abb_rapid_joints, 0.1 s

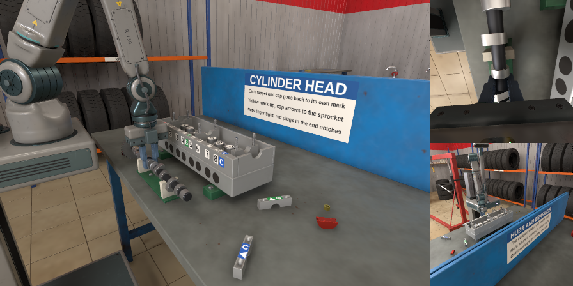R joints 46 28 10 144 -29 9 -98, 301 -180 849, 1 0 -100, 100 0 1, 21. Torso joints 544. Base. Camera 78 -841 1156, 54 77 -34, 82 -57 -1
MoveAbsJ [46.2,28.1,10.0,143.8,-29.3,9.0,-98.4], vmax, fine, tool0;
g_MoveTo 20.6;
Set_torso [544.1];
Set_base [0.0,0.0,0.0];

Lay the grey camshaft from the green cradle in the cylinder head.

MoveAbsJ [48.1,26.7,11.9,144.0,-28.7,10.4,-99.2], vmax, fine, tool0;
g_MoveTo 0.3;
